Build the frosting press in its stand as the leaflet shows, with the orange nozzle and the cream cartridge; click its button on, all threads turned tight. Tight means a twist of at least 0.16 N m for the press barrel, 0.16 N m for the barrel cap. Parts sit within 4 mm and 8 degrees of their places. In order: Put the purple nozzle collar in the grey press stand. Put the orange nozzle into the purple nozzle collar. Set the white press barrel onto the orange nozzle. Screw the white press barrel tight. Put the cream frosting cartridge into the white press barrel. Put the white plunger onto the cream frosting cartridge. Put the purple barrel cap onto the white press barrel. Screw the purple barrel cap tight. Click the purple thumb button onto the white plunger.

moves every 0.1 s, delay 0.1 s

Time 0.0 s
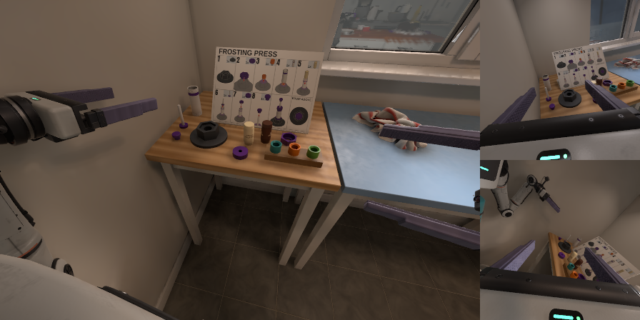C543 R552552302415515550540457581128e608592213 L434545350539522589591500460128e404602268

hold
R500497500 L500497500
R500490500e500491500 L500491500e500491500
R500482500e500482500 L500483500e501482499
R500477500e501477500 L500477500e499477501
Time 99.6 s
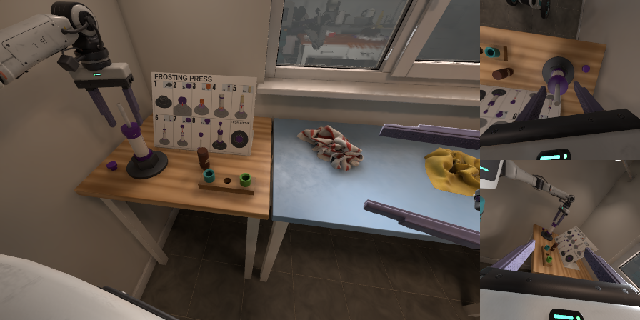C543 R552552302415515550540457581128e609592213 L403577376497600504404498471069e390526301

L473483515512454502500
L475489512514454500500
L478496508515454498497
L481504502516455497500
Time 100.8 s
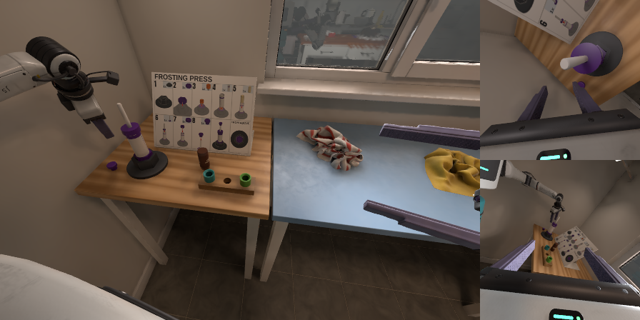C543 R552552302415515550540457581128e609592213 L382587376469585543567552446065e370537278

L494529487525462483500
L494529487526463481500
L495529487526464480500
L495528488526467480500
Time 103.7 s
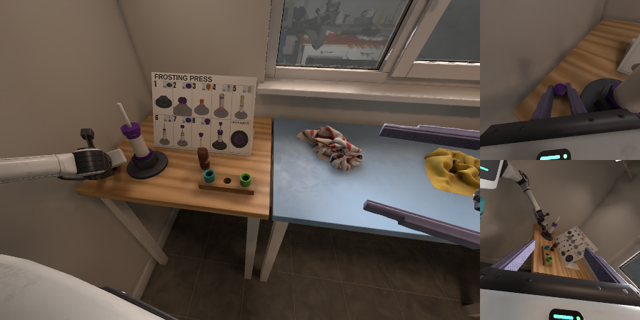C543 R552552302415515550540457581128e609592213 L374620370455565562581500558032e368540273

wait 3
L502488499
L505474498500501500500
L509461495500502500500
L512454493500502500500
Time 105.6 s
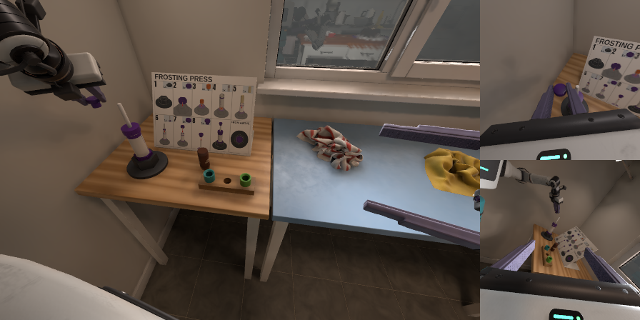C543 R552552302415515550540457581128e609592213 L400552369466565568589501545032e371535279

L515505517
L507508508
L502507503
L501502501
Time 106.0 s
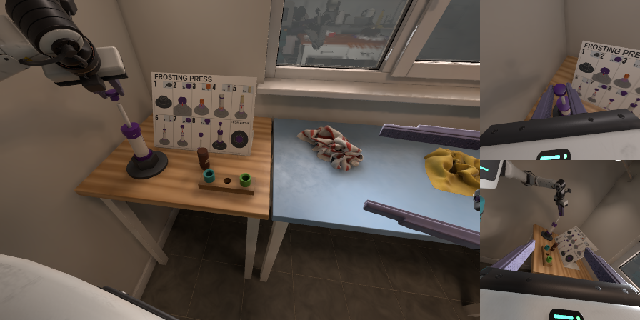C543 R552552302415515550540457581128e609592213 L406554375467565569590500544032e374534283

hold
hold
hold
L499502500
L499504500
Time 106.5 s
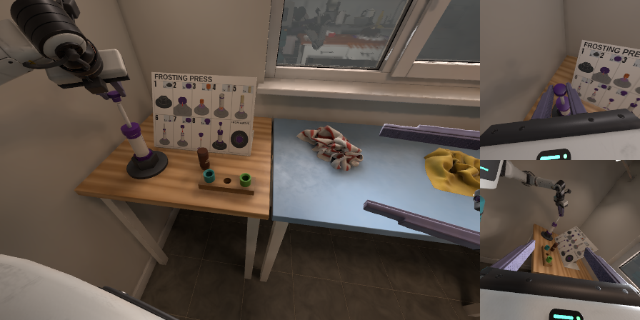C543 R552552302415515550540457581128e609592213 L406554375467565569590500543032e373534283

L499505500
L500505500499500500500
L500505500
L500505500
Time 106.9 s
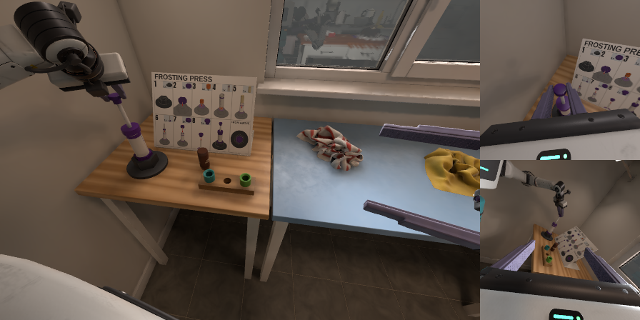C543 R552552302415515550540457581128e609592213 L406556375467565568590500543032e373534283

L500505500
L500504500
L500504500
L500504500
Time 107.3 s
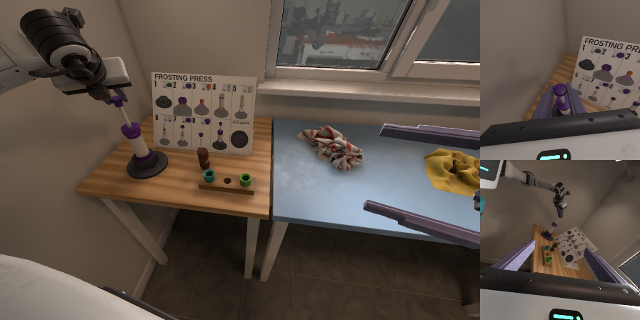C543 R552552302415515550540457581128e609592213 L406558375467565568590501543032e373535283

hold
L500501500
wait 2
L500504500
L500508500499500500500
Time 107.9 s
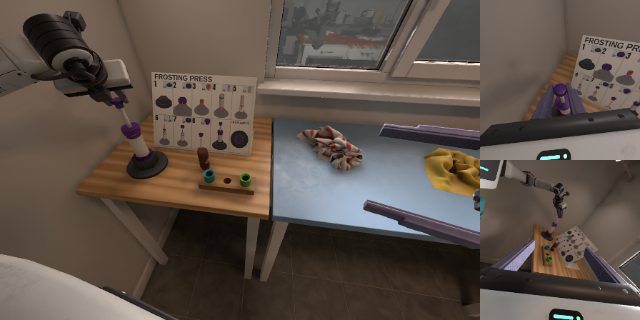C543 R552552302415515550540457581128e609592213 L406559375467565568590500543032e373535282

L500511499498500499500
L500514500497500499500
L499517500496500499500
L499519500495500499500
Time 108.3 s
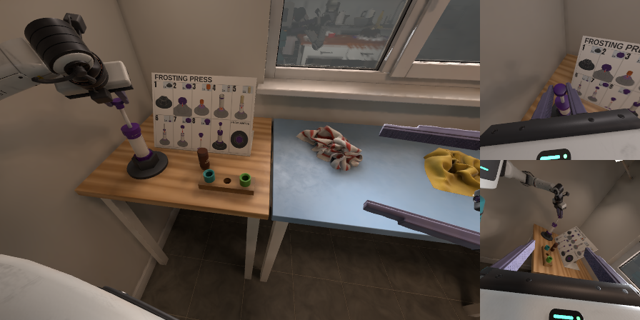C543 R552552302415515550540457581128e608592213 L406559376467564569590500544032e372535283

L499519500
L500519500
hold
hold
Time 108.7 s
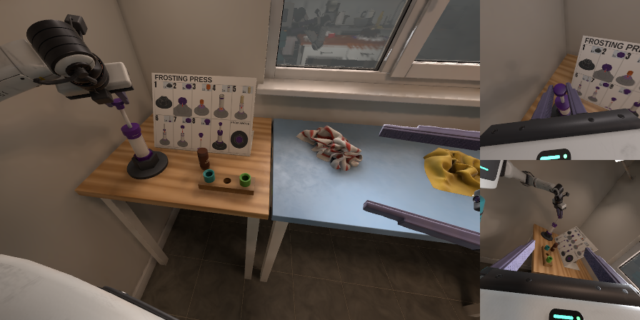C543 R552552303415515550540457581128e608592214 L406560376466564569590500544032e372535283

L499513500496500499500
L499507500
L499503501497501499500
L499499501499500500500
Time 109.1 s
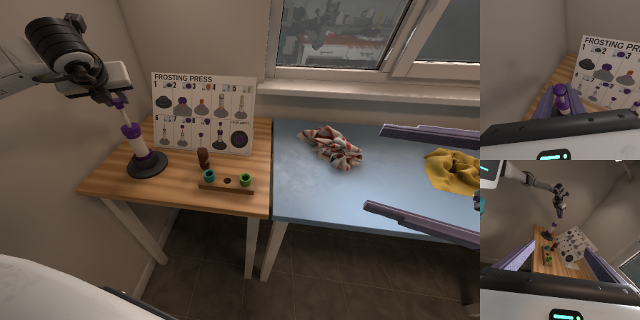C543 R552552302415515550540457581128e608592213 L406559375467565568590500543032e373535282

L499496500
L500494500
hold
hold
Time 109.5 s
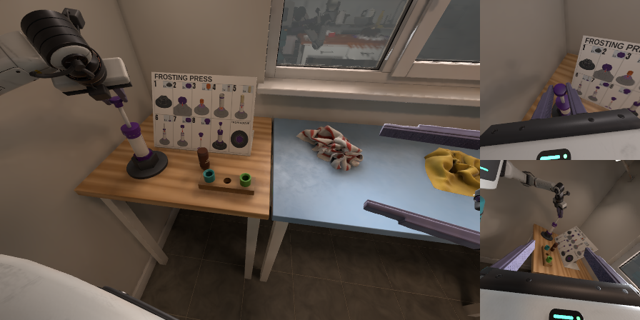C543 R552552302415515550540457581128e609592213 L406558375466565568590501544032e373535283

hold
L500501500
L500503501501501500518
hold
L500502500
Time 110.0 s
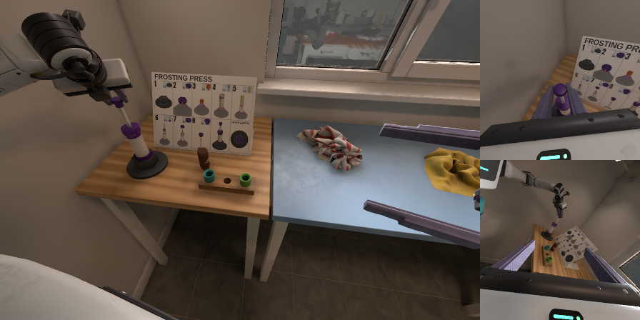C543 R552552302415515550540457581128e609592213 L406559376467565569590500543047e373535282

hold
hold
L500500499
hold
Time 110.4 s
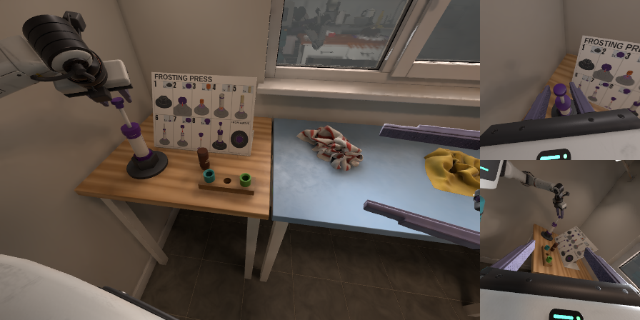C543 R552552302415515550540457581128e609592213 L406559375467565569590500543050e373535282

hold
hold
L503492495500500500504
L506485488500500500509
L509483482
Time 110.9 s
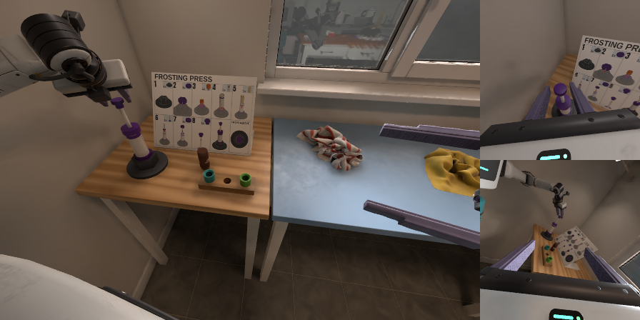C543 R552552302415515550540457581128e609592213 L407557374467564569590500543050e373535282

L511485477499500500515
L515492468
L519500461500500500506
L518503461
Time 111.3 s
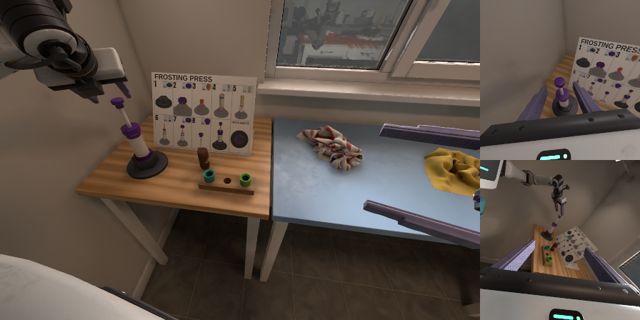C543 R552552302415515550540457581128e609592213 L413552362467565569590500543072e373534282

L516502466500499500503
L512502475
L508502484499500500500
L503501492
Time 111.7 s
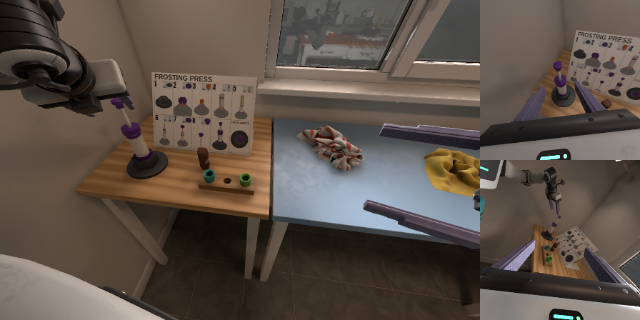C543 R552552302415515550540457581128e608592213 L419553349467564569590500543075e373533283

hold
hold
hold
hold
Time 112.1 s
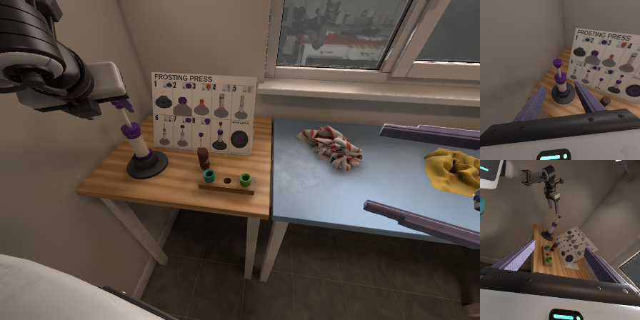C543 R552552302415515550540457581128e609592213 L419553347467565569590500543075e373533283

hold
hold
hold
hold
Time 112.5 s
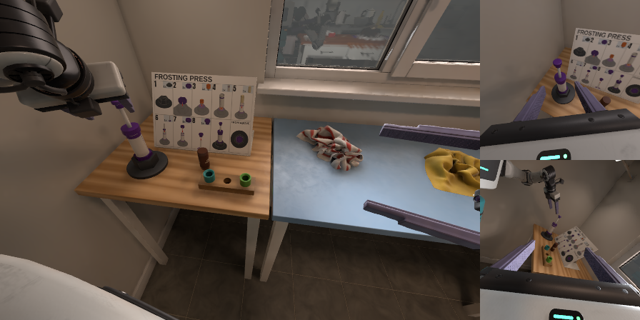C543 R552552302415515550540457581128e609592213 L419553347467565569590500543075e373533283

hold
hold
hold
hold
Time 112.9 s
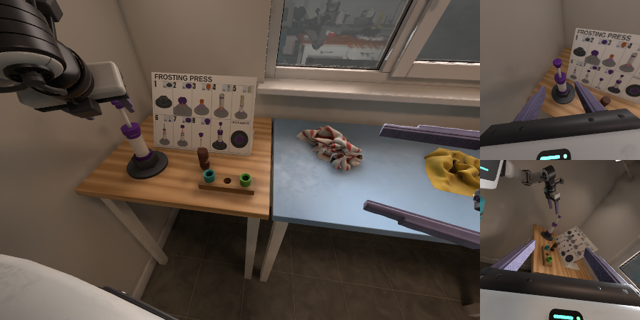C543 R552552302415515550540457581128e609592213 L419553347467565569590500543075e373533283

done
